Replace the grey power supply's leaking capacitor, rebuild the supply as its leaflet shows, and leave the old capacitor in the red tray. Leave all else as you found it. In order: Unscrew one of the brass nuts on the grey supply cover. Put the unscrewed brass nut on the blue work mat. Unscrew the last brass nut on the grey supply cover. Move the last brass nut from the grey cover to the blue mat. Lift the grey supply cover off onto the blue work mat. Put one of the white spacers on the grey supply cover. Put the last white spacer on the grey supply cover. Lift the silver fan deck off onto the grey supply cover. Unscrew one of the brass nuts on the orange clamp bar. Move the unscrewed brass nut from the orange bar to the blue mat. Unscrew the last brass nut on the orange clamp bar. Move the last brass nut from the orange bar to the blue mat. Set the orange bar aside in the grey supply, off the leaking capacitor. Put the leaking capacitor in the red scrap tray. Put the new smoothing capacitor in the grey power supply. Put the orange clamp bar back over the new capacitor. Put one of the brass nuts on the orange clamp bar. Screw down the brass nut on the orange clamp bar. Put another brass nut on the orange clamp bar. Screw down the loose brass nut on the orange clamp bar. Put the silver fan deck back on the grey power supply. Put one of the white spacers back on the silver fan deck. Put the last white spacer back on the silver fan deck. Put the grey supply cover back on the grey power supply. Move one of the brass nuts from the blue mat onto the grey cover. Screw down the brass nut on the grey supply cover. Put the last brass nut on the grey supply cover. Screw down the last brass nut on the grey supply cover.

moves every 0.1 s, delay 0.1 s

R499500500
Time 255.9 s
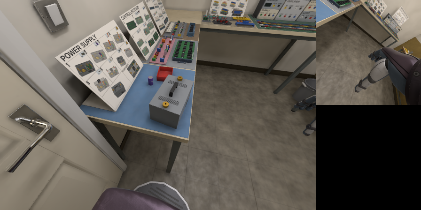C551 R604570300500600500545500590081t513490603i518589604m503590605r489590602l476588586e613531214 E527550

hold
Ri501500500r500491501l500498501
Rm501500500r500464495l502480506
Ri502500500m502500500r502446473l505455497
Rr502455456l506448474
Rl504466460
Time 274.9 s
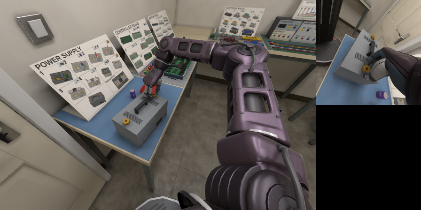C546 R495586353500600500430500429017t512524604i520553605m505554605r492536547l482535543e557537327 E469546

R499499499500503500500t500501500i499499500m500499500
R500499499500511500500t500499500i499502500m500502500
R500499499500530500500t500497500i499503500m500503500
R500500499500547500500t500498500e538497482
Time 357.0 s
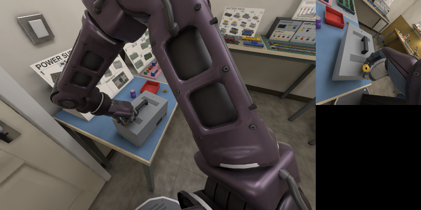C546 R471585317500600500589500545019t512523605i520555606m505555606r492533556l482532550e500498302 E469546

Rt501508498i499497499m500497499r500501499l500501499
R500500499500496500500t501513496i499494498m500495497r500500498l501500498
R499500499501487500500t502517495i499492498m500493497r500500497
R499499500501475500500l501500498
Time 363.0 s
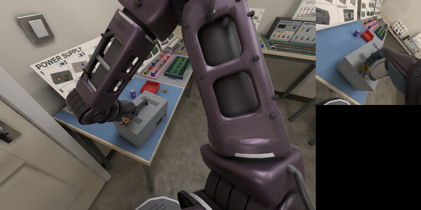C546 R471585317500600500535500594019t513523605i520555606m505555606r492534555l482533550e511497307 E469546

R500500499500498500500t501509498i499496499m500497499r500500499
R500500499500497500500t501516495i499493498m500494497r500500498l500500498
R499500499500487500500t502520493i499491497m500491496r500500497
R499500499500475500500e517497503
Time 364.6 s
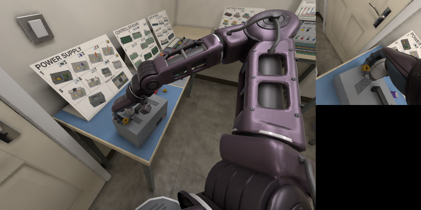C546 R471585317500600500401500489016t512525604i521554605m505554605r492534548l482534544e557522323 E469546

R499500499500451500500t503519494r499501499l500501499
R499500499500446500500e477527516
R499499498500443500500
R499498498500443500500e461513512
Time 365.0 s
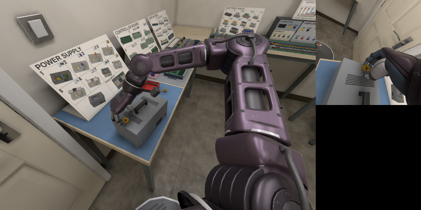C546 R471585317500600500431501428016t513525605i521554605m505554605r491535547l482535543e549533329 E469546

R499499498500443500500e457504508
R499499498500454500500e462497504
R499499498500475500500
hold
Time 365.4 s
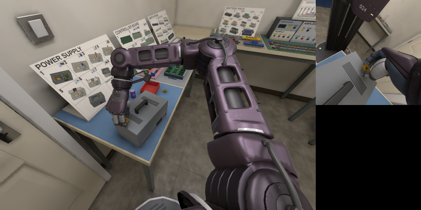C546 R471585317500600500484500401016t513525605i521554605m505554605r491535547l482535543e536534331 E469546

hold
hold
hold
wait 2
R499500499
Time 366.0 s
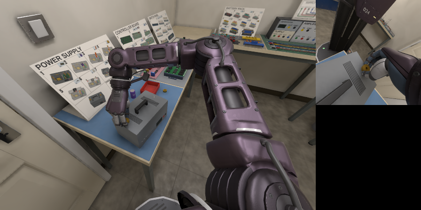C546 R471585317500600500485500401016t513525605i521554605m505554605r491535547l482535543e536534331 E469546

hold
hold
Ri497490497m500492497r500501500
hold
R500498499e500496499
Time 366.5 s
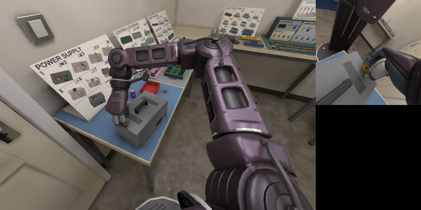C546 R471585317500600500485500401016t513525605i521554605m505553605r491535547l482535543e535534331 E469546

R499492499e500489497
R499487501500502500500e500484496
R497489507500509500500e502489497
R495495516500518500500e507495498
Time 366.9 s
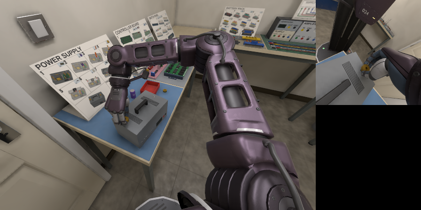C546 R470582318500600500483500402016t513525605i520554606m505553605r491536547l482535543e536529330 E469546

R493500527500529500500e512503500
R490502535501537500500
R489503539501542500500
R488504540500543500500
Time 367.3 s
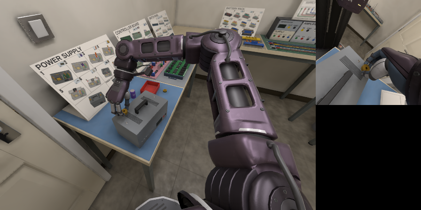C546 R467582329500600500445500417016t513525605i520554606m505553605r491536547l482535543e540530330 E469546

R488508541500544500500
R488512541500544500500
R489517541501544500500t501519493i498489496
R488520540501544500500
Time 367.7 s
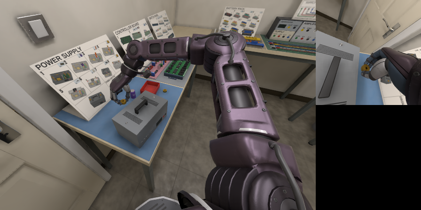C546 R462586346500600499407500462016t513525605i520554606m505553605r491536547l482535543e542531330 E469546

R488521540501544500500e491500501
R488521540501544500500e486502502
R488521541501544500500e483505502
R488522541501544500500e477509503
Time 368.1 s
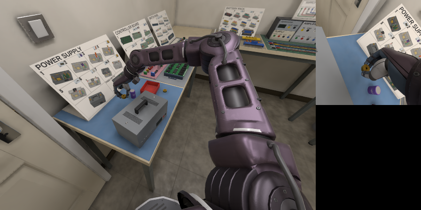C546 R459593360501600499401501514016t513525605i519554605m505553605r491536547l482535543e538531330 E469546

R487522541501544500500e472514503
R487521540501544500500t500519494e467522504
R487521540502544500500e461523501
R488521539502543500500
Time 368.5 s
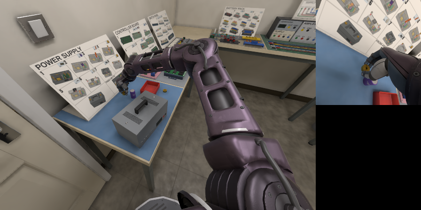C546 R454602377500600499426501567016t513525605i519554605m505553605r491536547l482535543e528537332 E469546

R489518534502537500500
R491515526501530500500
R495514515501519500500
R498514507501510499500
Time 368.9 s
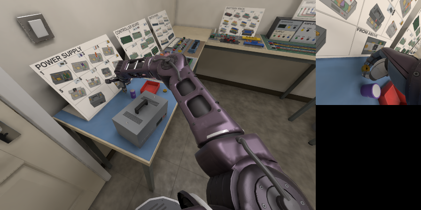C546 R450610391500600499471501596016t511525605i519554605m505553605r491536547l482535543e508548329 E469546

R499513502
R499510500
R499506498
Rt503519493i499490497
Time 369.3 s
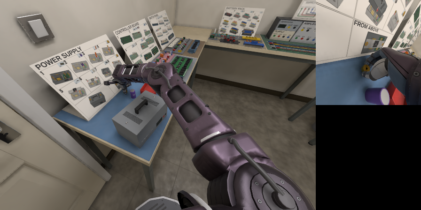C546 R449615393500600500476500597016t511525605i519553605m505553605r491536547l482535543e505552328 E469546

hold
hold
Rt501510497i499495498m500496498
Rt499500500i499500500m500499500
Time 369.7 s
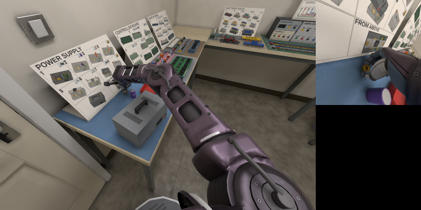C546 R449615393500600500476500597016t512525604i520554605m505554605r491536547l482535543e505552328 E469546

Rt500498500i499502500m500502500
R500499499t500496500i499504500m500504500
R500491499t500496500i500504500m500504500
R501482498m500503500
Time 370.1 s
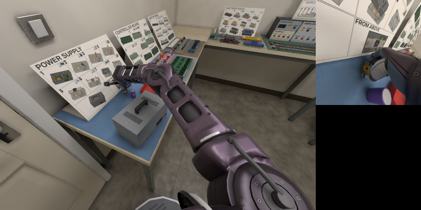C546 R449615393500600500476500597022t511522605i519557605m504557605r491536547l482535543e506551328 E469546

R504476491500497500500i500501500m500501500r500500501l500500502
R509476482500494500500t501499500r500498505l500499503
R516474471500490500500t501500500m501500500r500499504l500498505
R521472462500487500500i501500500
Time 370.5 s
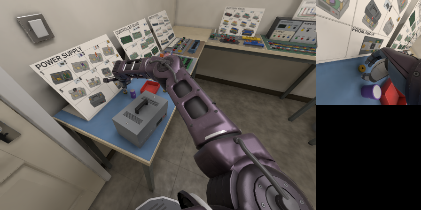C546 R452606389500600500471500596026t511520605i519558605m504558605r492535550l482534545e516541330 E469546

R524470456500484500500r500500502l500500502
R525469454499483500500l500500501
R525469454499483500500r500500502l501499502
R524470455499484500500t501501500l501499502
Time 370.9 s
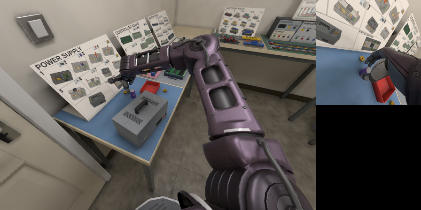C546 R461595372500600501452499588026t512520605i520558605m505558605r492534553l482533548e537530330 E469546

R524470455499484500500r500500502
R524470455499484500500
R525471454499483500500e543489484
R525475453500483499500r500499501
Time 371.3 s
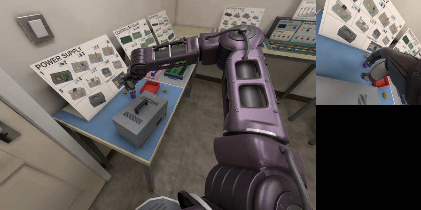C546 R470585357499600500436499577025t513520605i520558605m505558605r492534555l482532550e550527327 E469546

R524483455500483499500
R522491459499485499500
R517497470499489500500
R511499479499492500500
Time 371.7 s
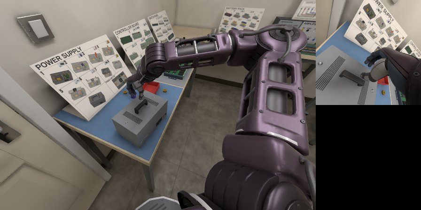C546 R480577339500600501420499560025t513520605i520558605m505558605r492533555l482532550e568527320 E469546

R504500489
hold
R499500499
hold
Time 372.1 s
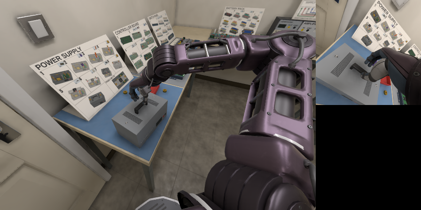C546 R483577335500600500417500556025t513520605i520558605m505558605r492533555l482532550e570528319 E469546

hold
hold
R500506499
R501513499
R501516499
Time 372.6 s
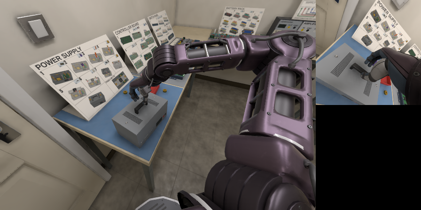C546 R483579335500600500417500556025t513520605i520558605m505558605r492533555l482532550e570529320 E469546

R500513499
R499508499e500499500
Re499499500
hold
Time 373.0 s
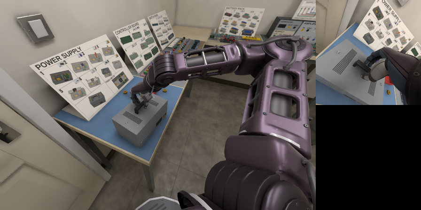C546 R483583335500600500417500556025t513520605i520558605m505558605r492533555l482532550e569530320 E469546

hold
hold
hold
Rt500506500i500495500m500495500
hold
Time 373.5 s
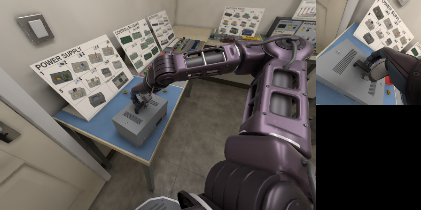C546 R483584335500600500417500556025t513521605i520558605m505558605r492533555l482532550e569530320 E469546

Ri500495500m500495500
Rt500505500i500495500m500495500
Rt500505500i500495500m500495500
Rt500505500i500494500m500499500
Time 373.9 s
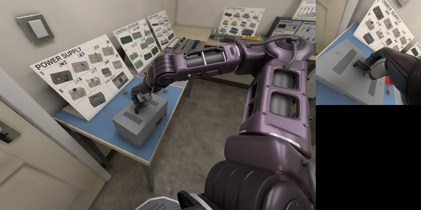C546 R483583335500600500417500556012t513528605i521552606m506552606r492533555l482532550e569530320 E469546

Rt500503499i499498499m500498499
Rt501509497i498495498m499495498r500500499l500501499
Rt501515494i498492497m499492496r500500497l500500498
Rt502517493i498491497m499491496l501500498
Rt502517494i499490497m500490496l501500498
Rr500500498l501501498
Rm500491496r500500498
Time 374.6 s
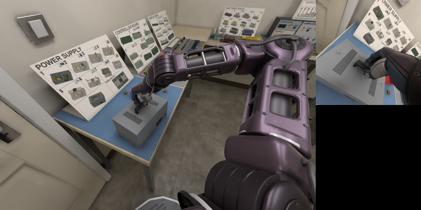C546 R483584335500600500417500556009t513529604i520551606m506551605r492533552l483533547e570530320 E469546

R500498499r500500498l500500498
R500493499
R500485499r500500498l500500498
R499473499
R499463498
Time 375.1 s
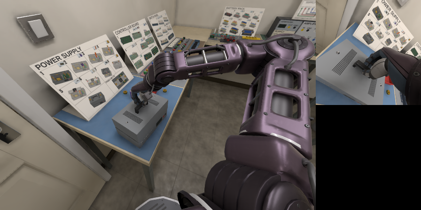C546 R483580335500600500417500556009t513529605i521551606m506551605r492533550l482533545e570528319 E469546

R499457498r500501498l500501499e500483493
R498457499e498482493
R493465500e493483496
R486474502
